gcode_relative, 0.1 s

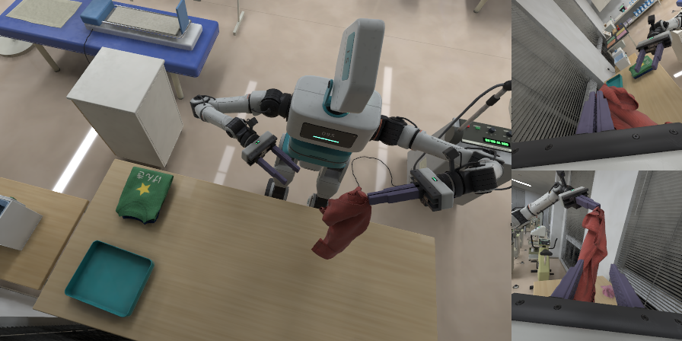R 379 -103 1238, 49 87 0, 87 -49 6, 54. L 465 121 1389, 36 -90 -26, -81 -16 -57, 3. Base. Camera 827 -117 2100, -44 -10 -89, -27 96 2

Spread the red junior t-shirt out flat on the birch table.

T1 G91 G1 X3.8 Y0.8 Z-0.7 A0.0 B-0.9 C-0.6 S54.1
T2 G91 G1 X1.3 Y-1.8 Z-0.2 A-0.2 B-0.1 C1.7 S0.3
